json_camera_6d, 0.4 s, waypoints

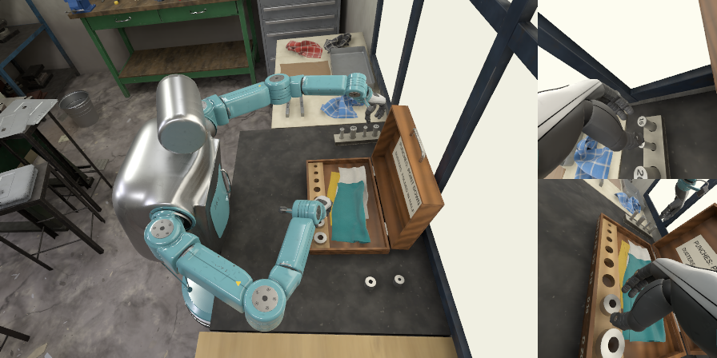R 176 136 1075, 13 63 77, 55 -69 47, 40, tips 15 20 124, 21 74 125, 4 76 125. L 426 -247 1268, 12 63 77, -85 47 -25, 36, tips 15 -21 125, 21 -72 126, 4 -72 125. Base. Camera 1005, -12 -63 -77
{"right": {"position": [0.176, 0.136, 1.075], "rotation": [-0.826, -0.361, 0.434, 0.549, -0.692, 0.469], "gripper": 0.040, "thumb": [0.015, 0.020, 0.124], "index": [0.021, 0.074, 0.125], "middle": [0.004, 0.076, 0.125]}, "left": {"position": [0.426, -0.247, 1.268], "rotation": [0.518, 0.623, -0.586, -0.847, 0.470, -0.249], "gripper": 0.036, "thumb": [0.015, -0.021, 0.125], "index": [0.021, -0.072, 0.126], "middle": [0.004, -0.072, 0.125]}, "base": [0.000, 0.000, 0.000]}

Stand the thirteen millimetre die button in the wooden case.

{"right": {"position": [0.250, 0.219, 0.965], "rotation": [-0.493, -0.636, 0.593, 0.861, -0.452, 0.232], "gripper": 0.051, "thumb": [0.016, 0.014, 0.124], "index": [0.021, 0.080, 0.125], "middle": [0.004, 0.081, 0.125]}, "left": {"position": [0.426, -0.247, 1.268], "rotation": [0.518, 0.623, -0.586, -0.847, 0.470, -0.249], "gripper": 0.036, "thumb": [0.015, -0.021, 0.124], "index": [0.021, -0.072, 0.126], "middle": [0.004, -0.072, 0.125]}, "base": [0.000, 0.000, 0.000]}
